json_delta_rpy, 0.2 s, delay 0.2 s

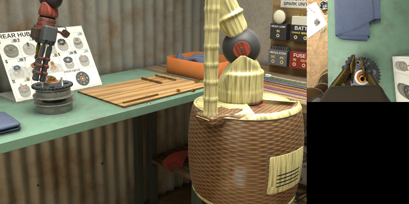R 492 553 986, -4 27 -96, 99 11 -1, 18. Base. Camera -975 1071 1306, 79 -55 -27, -57 -82 -1

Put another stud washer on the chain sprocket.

{"arm": {"position": {"x": 0.0, "y": -3.3, "z": -1.5}, "grip": 0.12}}
